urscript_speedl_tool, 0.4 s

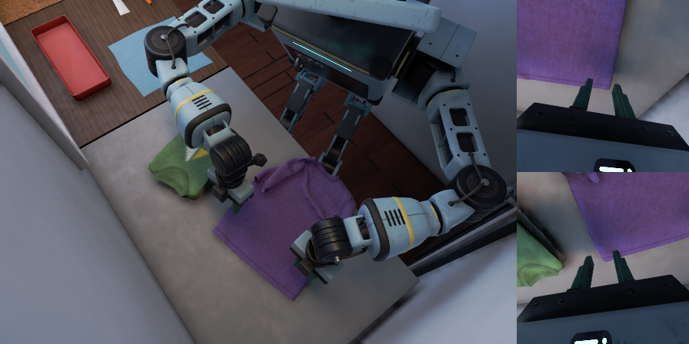R -49 950 357, -4 99 -16, 74 -8 -67, 36. L 138 956 191, -12 99 -8, 70 3 -71, 36. Base. Camera 1827, 2 90 43, 100 -2 0

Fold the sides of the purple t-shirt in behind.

speedl(in_tool([-0.110, -0.004, 0.081, -0.05, -0.12, -0.09]), a=5) # right
rq_move(172) # right
speedl(in_tool([-0.099, 0.039, 0.079, 0.09, -0.13, -0.23]), a=5) # left
rq_move(171) # left
set_base([0.000, 0.000, 0.000])
